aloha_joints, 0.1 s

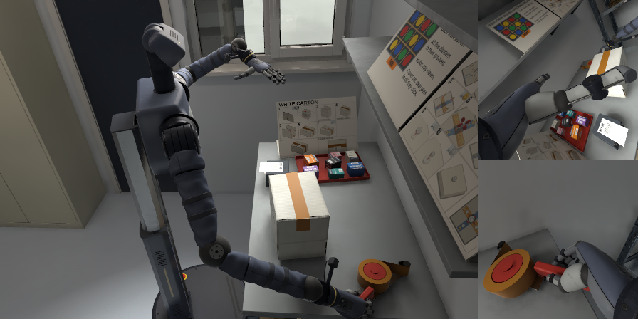R joints 4 43 -7 57 76 -11 30, 548 -561 39, 61 39 -69, 54 -84 0, 15, tips 23 31 125, 24 62 126, 4 61 126, -14 57 123, -27 56 109. L joints 39 71 -16 115 105 -69 -21, 469 264 453, 15 -23 -96, -54 80 -27, 96, tips 122 -4 33, 27 -144 97, 4 -154 102, -17 -145 98, -39 -124 84. Torso joints 901. Base. Camera 86 -1143 1095, 14 81 -57, 97 -22 -8
[0.680, 1.236, -0.273, 2.016, 1.838, -1.201, -0.366, 1.00, 0.122, -0.004, 0.033, 0.027, -0.144, 0.097, 0.004, -0.154, 0.102, -0.017, -0.145, 0.098, -0.039, -0.124, 0.084, 0.074, 0.758, -0.129, 0.990, 1.332, -0.186, 0.523, 0.16, 0.023, 0.031, 0.125, 0.024, 0.062, 0.126, 0.004, 0.061, 0.126, -0.014, 0.057, 0.123, -0.027, 0.056, 0.109, 0.901, 0.000, 0.000, 0.000]

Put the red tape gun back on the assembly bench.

[0.680, 1.235, -0.274, 2.017, 1.837, -1.200, -0.364, 1.00, 0.123, -0.003, 0.034, 0.027, -0.144, 0.097, 0.004, -0.153, 0.102, -0.018, -0.147, 0.094, -0.039, -0.125, 0.083, 0.083, 0.756, -0.129, 0.978, 1.309, -0.197, 0.533, 0.00, 0.025, 0.081, 0.098, 0.020, 0.035, 0.114, 0.004, 0.046, 0.119, -0.012, 0.047, 0.118, -0.027, 0.055, 0.109, 0.902, 0.000, 0.000, 0.000]
